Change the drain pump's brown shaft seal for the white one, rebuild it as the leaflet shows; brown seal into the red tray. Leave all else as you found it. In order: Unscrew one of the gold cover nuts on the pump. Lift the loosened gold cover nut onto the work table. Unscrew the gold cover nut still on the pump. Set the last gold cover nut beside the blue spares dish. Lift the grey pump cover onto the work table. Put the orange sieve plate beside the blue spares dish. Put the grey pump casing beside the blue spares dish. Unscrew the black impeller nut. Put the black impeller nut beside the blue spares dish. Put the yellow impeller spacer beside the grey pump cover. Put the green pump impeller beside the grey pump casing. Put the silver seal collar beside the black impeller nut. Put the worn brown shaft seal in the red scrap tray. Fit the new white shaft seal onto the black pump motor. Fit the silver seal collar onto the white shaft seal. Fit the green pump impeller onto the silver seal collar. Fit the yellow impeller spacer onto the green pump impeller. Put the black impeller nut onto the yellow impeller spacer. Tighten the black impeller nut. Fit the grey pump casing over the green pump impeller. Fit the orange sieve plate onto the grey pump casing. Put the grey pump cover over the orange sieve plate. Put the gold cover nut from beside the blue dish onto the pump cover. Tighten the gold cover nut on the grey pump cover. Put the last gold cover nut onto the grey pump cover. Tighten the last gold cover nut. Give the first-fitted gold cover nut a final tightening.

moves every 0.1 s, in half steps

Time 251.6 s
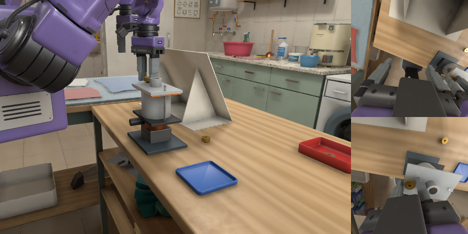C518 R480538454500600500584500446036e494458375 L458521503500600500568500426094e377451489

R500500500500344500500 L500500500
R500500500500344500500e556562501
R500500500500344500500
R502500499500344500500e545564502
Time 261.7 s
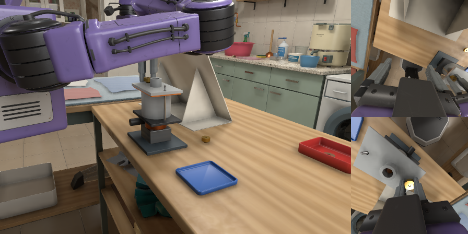C518 R480538454500600500405500532024e515498379 L458521503500600500568500426094e377451489

R500500500500656500500
R500500500500656500500e486442487
R500500500500656500500
R500500500500656500500e481442490
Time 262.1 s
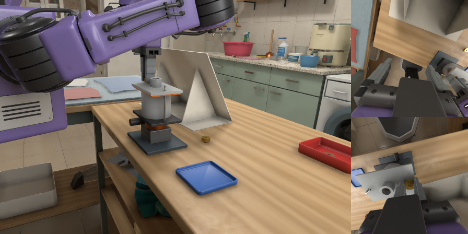C518 R480538454500600500465500594024e513488377 L458521503500600500568500426094e377451489

R500500500500656500500
R500500500500656500500e474442492
R500500500500656500500
R500500500500656500500e468442493
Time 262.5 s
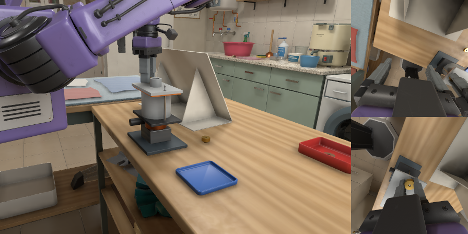C518 R480538454500600500551500586024e509478375 L458521503500600500568500426094e377451489

R500500500500656500500
R500500500500656500500e461440497
R500500500500656500500
R500500500500656500500e452442500
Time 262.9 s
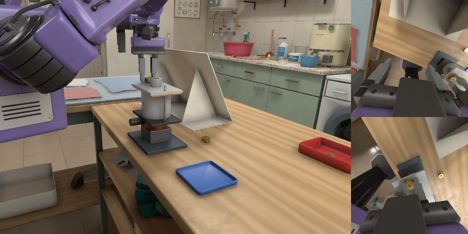C518 R480538454500600500599500515024e503467375 L458521503500600500568500426094e377451489

R500500500500656500500
R500500500500656500500e442444503
R500500500500656500500
R500498500500656500500e432446509
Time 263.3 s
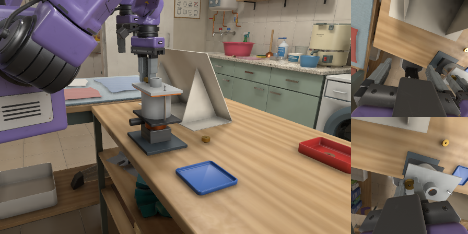C518 R480538454500600500574500433024e493458375 L458521503500600500568500426094e377451489

R500498500500648500500
R502498499500606500500
R502498499500558500512
hold
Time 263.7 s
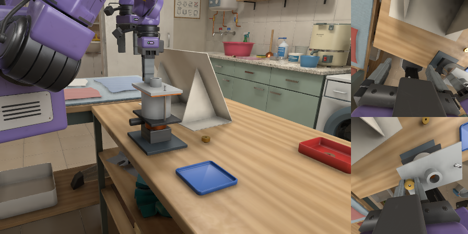C518 R480538454500600500526500403036e484451376 L458521503500600500568500426094e377451489

R500498500500494500500
R500500500500448500500e530518497
R498500501500400500500
R500500500500364500500e570550490
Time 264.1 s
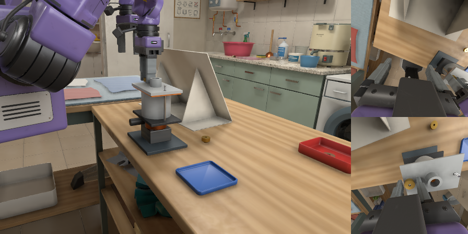C518 R480538454500600500555500416036e487453376 L458521503500600500568500426094e377451489

R500500500500348500500
R502500499500344500500e569560495 L500500500
R500500500500344500500
R500500500500346500500e557562500
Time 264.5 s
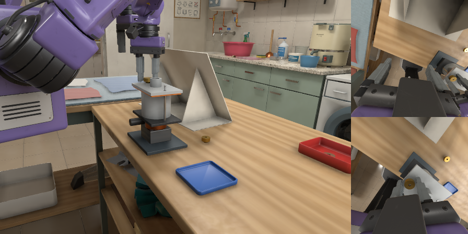C518 R480538454500600500599500489036e498462375 L458521503500600500568500426094e377451489

R500502500500346500500
R500502500500346500500e548564503
R500500500500344500500
R500500500500344500500e538564506
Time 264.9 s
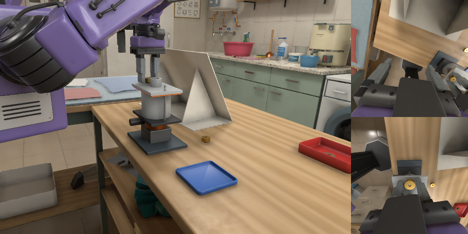C518 R480538454500600500571500570036e506472375 L458521503500600500568500426094e377451489

R500500500500352500500
R500500500500394500500
hold
R500500500500480500500
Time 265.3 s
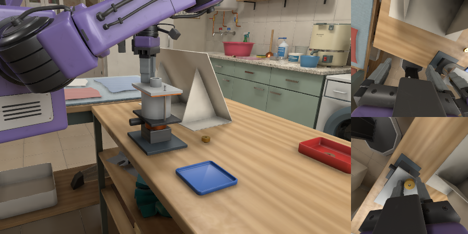C518 R480538454500600500522500597036e510480376 L458521503500600500568500426094e377451489

hold
hold
hold
R500500500500502500464
R500500500500510500500
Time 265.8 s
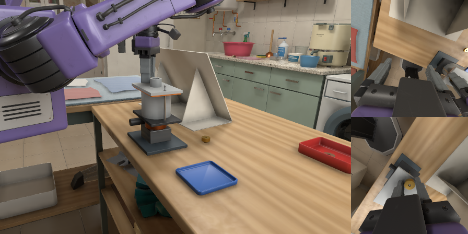C518 R480538454500600500522500598026e510480376 L458521503500600500568500426094e377451489

R500500500500546500500e494486497
R500500500500586500500
R500500500502618499500e478458494
R500500500502630499500
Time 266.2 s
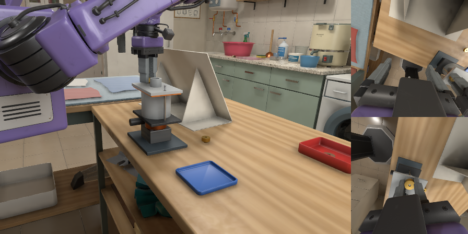C518 R480538454500600500563500577025e508476375 L458521503500600500568500426094e377451489

R500500500500634500500e468450497
R500500500500636500500
R500500500500636500500e461448499
R500500500499636498500
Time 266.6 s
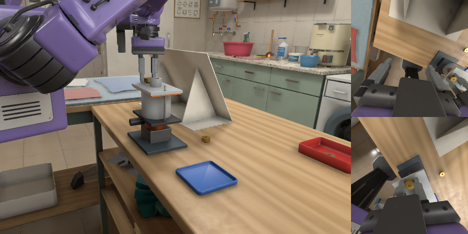C518 R480538454500600500599500511025e503467375 L458521503500600500568500426094e377451489

R500500500500634500500e454450503
R500500500500634500500
R500500500500634500500e447452505
R500500500500628500500
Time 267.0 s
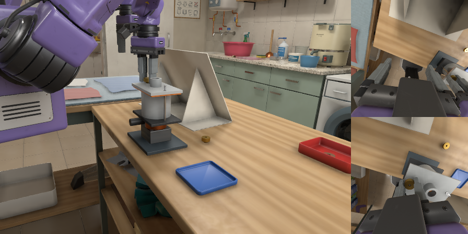C518 R480538454500600500580500440025e494459375 L458521503500600500568500426094e377451489

R500500500500592500500
R500500500500552500500
hold
L502500499
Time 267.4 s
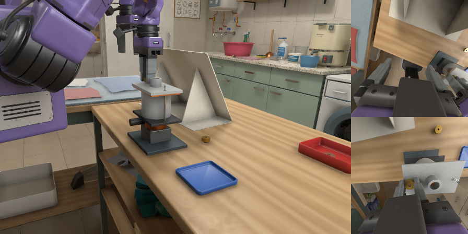C518 R480538454500600500557500418025e489454376 L458521503500600500568500426094e377451489

hold
hold
R502500499500500500513
hold
hold
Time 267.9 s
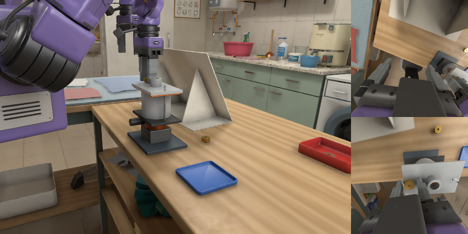C518 R480538454500600500557500418038e489454376 L458521503500600500568500426094e377451489

R500500500
R498486501 L498500501
R500464500e497496490
R516442496500486500500e506498478
R544430489500462500500e522510467
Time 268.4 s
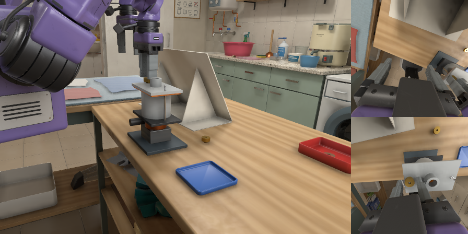C518 R480534454500600500558500418038e489454374 L458521503500600500568500426094e377451489

R580444479500432500500e548530459
R613476472500404500500e571556455
R634516465499384498505e585578456
R639550465499372498500e589596458
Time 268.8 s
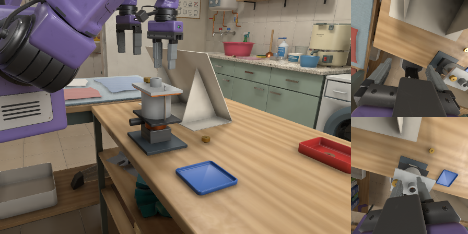C518 R496528450500600501588501453041e499461367 L458521503500600500568500426094e377451489

R632576464499368498500e583604464 L502498499
R620596468499364498500e573608470
R604614473499366498500e561608477
R588628477499368498500e551608485 L498500501
